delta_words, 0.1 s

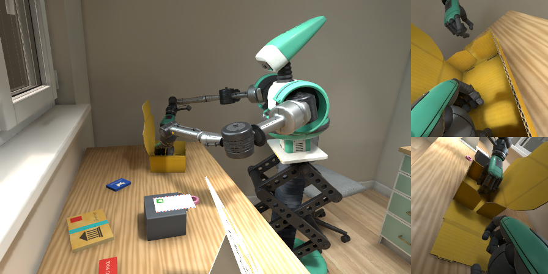R -178 456 1358, 1 99 -11, -13 -11 -99, 28, tips 16 17 107, 16 77 107, 6 44 74, -10 40 66, -22 39 60. L -151 478 1061, 0 100 1, 35 1 -94, 43, tips 14 -18 125, 21 -76 126, 4 -77 126, -12 -77 122, -27 -79 109. Base. Camera 495, 1 31 95, 100 -5 0

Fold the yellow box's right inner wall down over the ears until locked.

R right 2 down 6 away 2 tipaway 2 ccw 9 tipleft 1 close 1t501500500i500500500m500500500l500500500 L right 1 down 13 near 2 tipnear 1 close 15t498495500i500502500m500500500r500500500 B500500500
